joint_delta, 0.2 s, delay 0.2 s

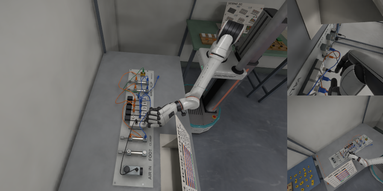R joints -59 55 88 68 -57 -86, 628 572 110, 88 -27 -39, 33 94 10, 9, tips 25 45 154, 25 89 157, 9 62 105, -14 57 94, -31 55 85. Torso joints 558. Base. Camera 666 1008 903, -2 -60 -80, -100 -4 6

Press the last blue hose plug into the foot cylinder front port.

R527425602343460629516t499488500i499510500m500500500r500500500l500500499 B500500500
